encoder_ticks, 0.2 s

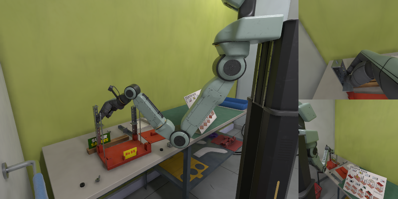R joints 0 25 116 -8 -89 68, 737 7 220, 54 44 -72, 57 -82 -7, 0, tips 19 46 149, 23 63 151, 8 54 75, -13 51 67. Torso joints 580. Base. Camera 287 761 528, 19 -95 -24, -98 -19 -2
2048,2327,3367,1955,1038,2824,0,19,46,149,23,63,151,8,54,75,-13,51,67,580,0,0,2048

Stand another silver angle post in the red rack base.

2048,2329,3364,1952,1031,2834,0,22,58,145,24,51,146,8,54,76,-13,51,67,580,0,0,2048
